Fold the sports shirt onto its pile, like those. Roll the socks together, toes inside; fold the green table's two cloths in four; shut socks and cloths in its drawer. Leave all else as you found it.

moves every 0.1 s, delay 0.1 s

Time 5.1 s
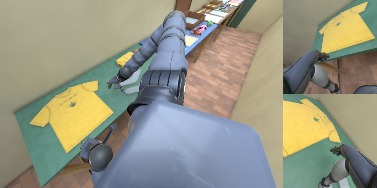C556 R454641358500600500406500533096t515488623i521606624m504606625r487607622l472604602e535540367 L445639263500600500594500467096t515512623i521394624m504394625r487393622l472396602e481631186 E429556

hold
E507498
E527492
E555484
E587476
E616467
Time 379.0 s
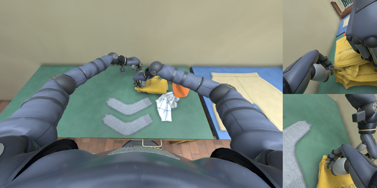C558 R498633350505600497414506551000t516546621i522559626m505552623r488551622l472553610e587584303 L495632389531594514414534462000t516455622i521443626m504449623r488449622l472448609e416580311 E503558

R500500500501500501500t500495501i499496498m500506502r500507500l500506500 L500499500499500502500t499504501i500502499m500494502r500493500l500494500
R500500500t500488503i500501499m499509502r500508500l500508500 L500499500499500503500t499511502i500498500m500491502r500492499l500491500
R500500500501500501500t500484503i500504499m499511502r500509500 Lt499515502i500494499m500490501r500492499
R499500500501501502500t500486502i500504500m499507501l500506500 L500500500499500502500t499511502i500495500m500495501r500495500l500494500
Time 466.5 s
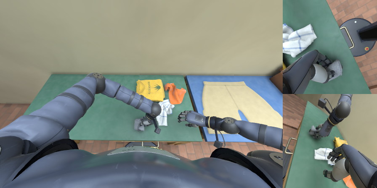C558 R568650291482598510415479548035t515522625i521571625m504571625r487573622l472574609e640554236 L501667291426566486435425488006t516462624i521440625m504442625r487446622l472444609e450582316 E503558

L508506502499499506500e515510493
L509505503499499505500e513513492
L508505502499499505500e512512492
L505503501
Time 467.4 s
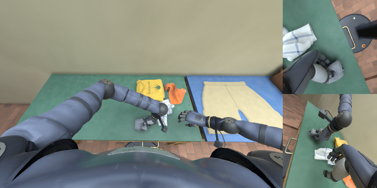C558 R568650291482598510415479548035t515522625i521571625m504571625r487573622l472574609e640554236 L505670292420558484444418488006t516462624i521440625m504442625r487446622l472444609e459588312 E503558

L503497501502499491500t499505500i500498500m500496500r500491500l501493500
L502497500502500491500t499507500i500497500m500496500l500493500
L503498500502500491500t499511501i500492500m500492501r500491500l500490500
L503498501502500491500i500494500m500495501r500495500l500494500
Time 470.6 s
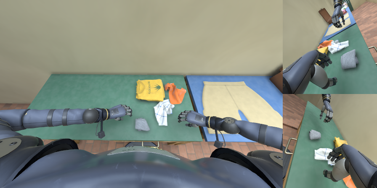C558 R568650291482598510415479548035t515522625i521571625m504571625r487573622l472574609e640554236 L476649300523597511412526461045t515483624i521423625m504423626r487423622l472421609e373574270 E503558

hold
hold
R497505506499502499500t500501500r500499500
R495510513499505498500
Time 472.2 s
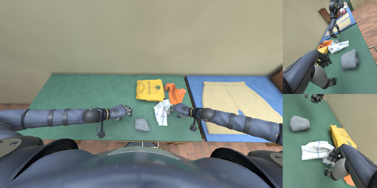C558 R561664310493600505425491566027t515527624i521568625m504569625r487569622l472571609e634574251 L476650300523597511412525461045t515483624i521423625m504423626r487423622l472421609e373575269 E503558

R498511506500501499500
R499511503500500499500
R498511503
R498511504
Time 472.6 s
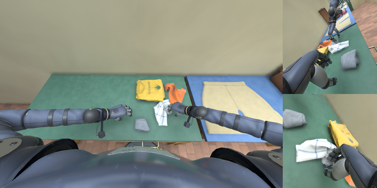C558 R559669314495600504427494569028t515526624i521568625m504569625r487569622l472571609e631579255 L476650300523597511412525461045t515483624i521423625m504423626r487423622l472421609e373575269 E503558

R498509504500500499500
hold
R500501500
hold
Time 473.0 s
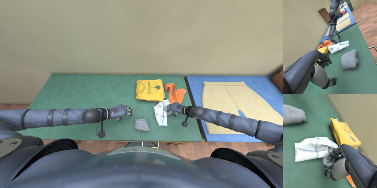C558 R559673316496600504427495569028t515525624i521568625m504569625r487569622l472571609e630582256 L476650300523597511412525461045t515483624i521423625m504423626r487423622l472421609e373575269 E503558

hold
hold
R500503500
R500506499
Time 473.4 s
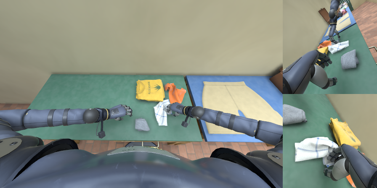C558 R559673316496600504427495569028t515525624i521568625m504569625r487569622l472571609e630582256 L476650300523597511412525461045t515483624i521423625m504423626r487423622l472421609e373575269 E503558

R500507499
R500506499
R500504500
hold
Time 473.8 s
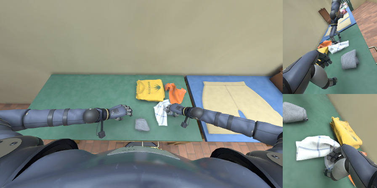C558 R559676315496600504427495569028t515525624i521568625m504569625r487569622l472571609e629583256 L476650300523597511412525461045t515483624i521423625m504423626r487423622l472421609e373575269 E503558

hold
Rr500497500l501497500
Rt500506499i500497500m500498500r500494500l501494500
Rt500502500i500498500m500497500r500498500l500498500
Rt500507498i500496499m500498499r500496500l500496500
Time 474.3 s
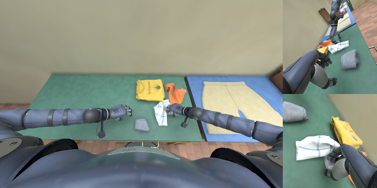C558 R559676315496600504427495569025t515528624i521567625m504568625r487565622l473567609e629584256 L476650300523597511412525461045t515483624i521423625m504423626r487423622l472421609e373575269 E503558

Rt500501501i500498500m500497500r500500499l500499500
Rt500502500i500498500m500499500r500496500l500496500
Rt501508498i500495499m500498499
Rt500502500i500499500m500499500
Rt500507498i500497499m500498499r500498500l500497500
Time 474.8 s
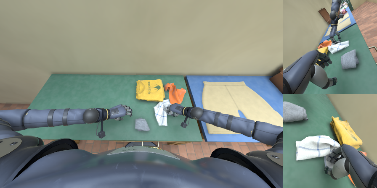C558 R559676315496600504427495569014t516534623i521562625m504564624r487561622l472564609e629584256 L476650300523597511412525461045t515483624i521423625m504423626r487423622l472421609e373575269 E503558

Rt499496501i500502501m500501501l500498500
Rt500505499i500497500m500499500r500498500l500498500
Rt500497502i500500501m500498501r500502500l500502500
Rt500502500i500498500m500499500r500499500l500499500
Rt501510497i500495498m500496499r500498500l500498500
Rt500500501i500498500m500496500r500499500l500499500
Rt500501500i500499500m500499500r500497500l500497500
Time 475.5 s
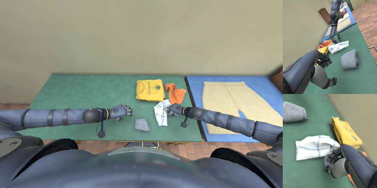C558 R559676315496600504427495569009t515537623i521559625m504562625r487559622l472561609e629584256 L476650300523597511412525461045t515483624i521423625m504423626r487423622l472421609e373575269 E503558

Rt499494502i500502501m500499501r500501500l500501500
hold
Rt500500501i500498500m500496500r500499500l501500500
Rt500504499m500499499r500496500l500496500
Rt500501500m500498500r500498500l500498500
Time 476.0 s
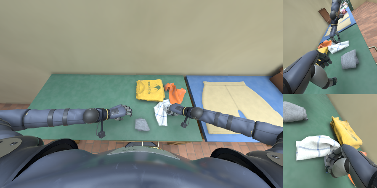C558 R559676315496600504427495569007t515536624i521558625m504558625r487558622l472560609e629584256 L476650300523597511412525461045t515483624i521423625m504423626r487423622l472421609e373575269 E503558

Rt500506498i500498499m500498499r500495500l500495500
Rt500501501i500498501m500498501l500496500
Rt500502501i500497501m500495501r500494500l500494500
Rt500501501m500496500r500494500l500494500
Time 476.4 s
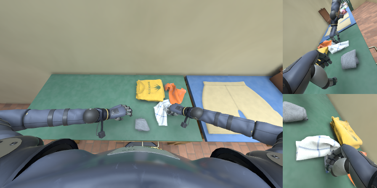C558 R559676315496600504427495569001t515540624i521556625m504556625r487553622l472555610e629584256 L476650300523597511412525461045t515483624i521423625m504423626r487423622l472421609e373575269 E503558

Rt500504500i500493499m500494499r500494500l500495500
Rt500505500i500493499m500494500
Rt500505500m500495500
Rt500506500i500495499m500496500
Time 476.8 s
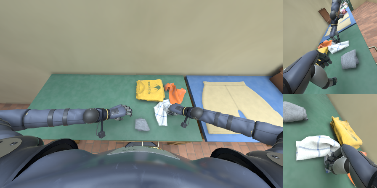C558 R559676315496600504427495569000t515541625i521551626m504550626r487547622l472549610e629584256 L476650300523597511412525461045t515483624i521423625m504423626r487423622l472421609e373575269 E503558

Rt501506498m500498499
Rt501514495i499491497m501496498
Rt502524491i498487495m501493497
Rt503527490i497485494m501492497
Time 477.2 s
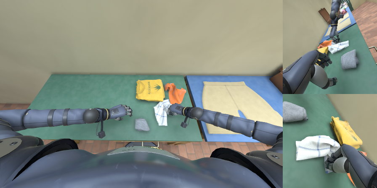C558 R559676315496600504427495569000t514542625i522550625m504548626r487546622l472549610e629584256 L476650300523597511412525461045t515483624i521423625m504423626r487423622l472421609e373575269 E503558

Rt503526490m501493496
R501495499i496487494m501493496
R502488499i494491496
R502483499
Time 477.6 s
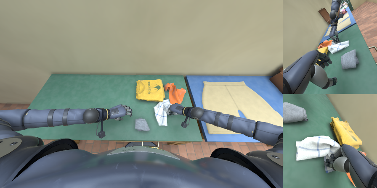C558 R559675315496600504427495568000t514548624i525545624m504548626r487546622l472549610e629583256 L476650300523597511412525461045t515483624i521423625m504423626r487423622l472421609e373575269 E503558

R501483498
R501483498i499488495
R501483499t503496501i502503501m500501499r500504500l500502500
R502478499500500501500t503494500i503504501m500501499l501504500
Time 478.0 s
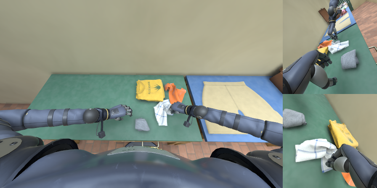C558 R559667315496600504427495569000t510548624i518547624m503551627r487546622l472549610e632579254 L476650300523597511412525461045t515483624i521423625m504423626r487423622l472421609e373575269 E503558

R502472497500500502500i505504502m500500499
R503468497501500502500t502494500
R503468497t501498499i502503501
R502468497502499501500i501502501
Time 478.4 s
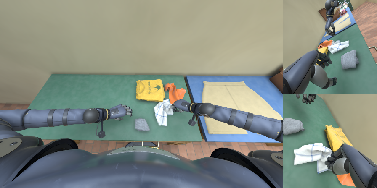C558 R560655314494600505428492569000t512546622i522549625m503552627r487550622l473553610e635572252 L476650300523597511412525461045t515483624i521423625m504423626r487423622l472421609e373575269 E503558

R502467497502500502500m500499499
R502467498502500502500t501500500
R503468497501500502500
R503468497501500502500
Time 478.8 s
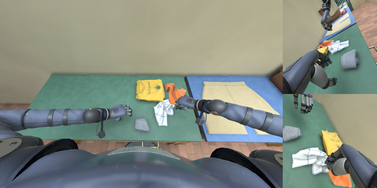C558 R561641313492599508428489568000t512546622i523550626m502552626r487550622l473553610e638563247 L476650300523597511412525461045t515483624i521423625m504423626r487423622l472421609e373575269 E503558

R502467497501500502500
R500464498502499503500
R499459499503499504500
R498456499504499504500
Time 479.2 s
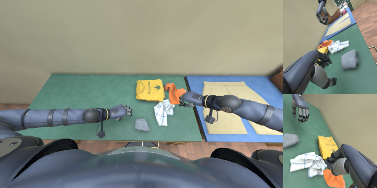C558 R562626312488599511428484567000t512546622i523550626m502552626r487550622l473553610e640555241 L476650300523597511412525461045t515483624i521423625m504423626r487423622l472421609e373575269 E503558

R498455498504500504500
R498456498504500504500
R498456499504499505500
R498456499503499505500i500499500
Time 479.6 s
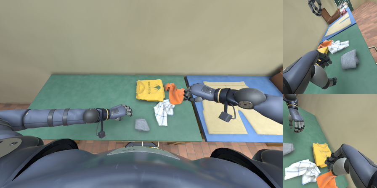C558 R561607311483597517429476566000t512546622i523550626m502552626r487550622l473553610e640547233 L476650300523597511412525461045t515483624i521423625m504423626r487423622l472421609e373575269 E503558

R498455499503499505500e499493484
R498455499504499504500
R498456498504499504500
R498456498503499505500m501499499
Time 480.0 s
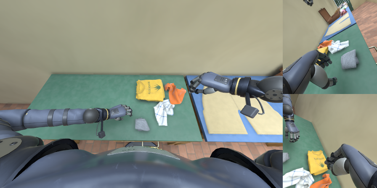C558 R560587311476595522429468563000t513546622i523550626m502552626r487550622l473553610e639543226 L476650300523597511412525461045t515483624i521423625m504423626r487423622l472421609e373575269 E503558

R498456499504500505500
R498456500504500504500
R498457499503499504500
R498470499502499503500
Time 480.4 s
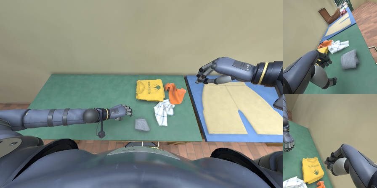C558 R559568311470592527431460561000t513546622i523550626m503552626r487550622l473553610e639542222 L476650300523597511412525461045t515483624i521423625m504423626r487423622l472421609e373575269 E503558

Rm500498500
hold
hold
R500500500
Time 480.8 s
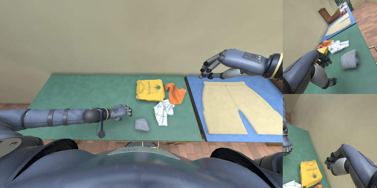C558 R559563310469591528432458560000t513546622i523550626m503551626r487550622l473553610e639542222 L476650300523597511412525461045t515483624i521423625m504423626r487423622l472421609e373575269 E503558

hold
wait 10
R500521502499501499500m500499499r500501500
R500543503497503497500t500497501i500502500m500501499r500502500l500502500
R500552503496503496500t500492502i500507501m500505500r500506500l500505500
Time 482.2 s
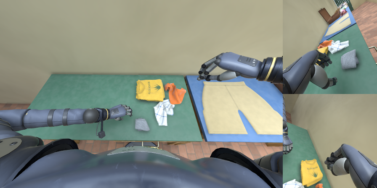C558 R559569311470591527432460561000t513546622i523550626m503551626r487551622l473553610e639542222 L476650300523597511412525461045t515483624i521423625m504423626r487423622l472421609e373575270 E503558

R501551504496503496500t500491502m500505500
R501551504496503496500t500490501i501509501m500506500r500507500l500505499
R501551503496503496500i500504500m501504500r500504500l500504500
R501551503496503496500t501495500i499504499m501504499r500504500l500505500
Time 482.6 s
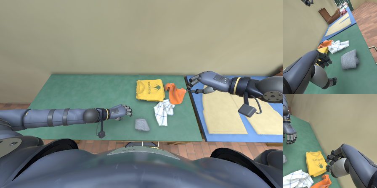C558 R559591312476595522433467566006t513536623i524558626m503557626r487558622l473558609e640543226 L476650300523597511412525461045t515483624i521423625m504423626r487423622l472421609e373575269 E503558

R500551503496503496500t501496501i499503500m501504500r500504500l500505500
R500551504496504496500i498503500
R501551504496504495500t501497501i499503500m500503500r500503500l500503500
R501551504496503495500
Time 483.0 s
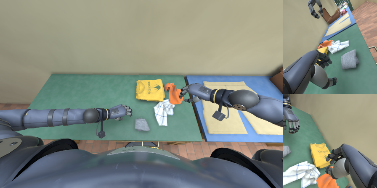C558 R559614314482597517435476572015t513531624i522562626m504561626r487562622l473564609e640549235 L476650300523597511412525461045t515483624i521423625m504423626r487423622l472421609e373575269 E503558

R501551503496503495500t502498500i499502499m500503499r500503500l500503500
R501551503496503496500m500502500
R501551504496503496500t501498500i499503500m500503500r500503500l500503500e493525522
R501551504496503496500t500498500
